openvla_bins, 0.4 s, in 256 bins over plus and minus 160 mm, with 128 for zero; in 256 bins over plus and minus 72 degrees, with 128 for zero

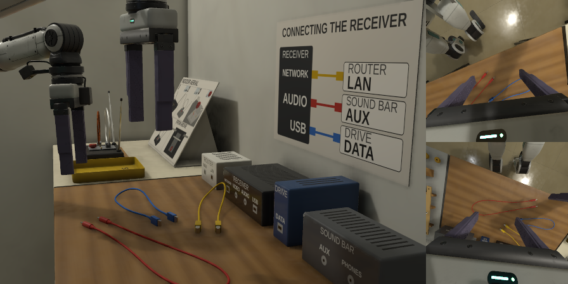R -103 -38 748, 0 98 18, -50 -16 85, 107. L -293 44 984, 5 99 12, -8 -12 99, 128. Camera 338, 0 -98 -18

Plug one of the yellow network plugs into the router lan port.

147 152 151 128 175 137 96 157 127 127 100 144 109 121
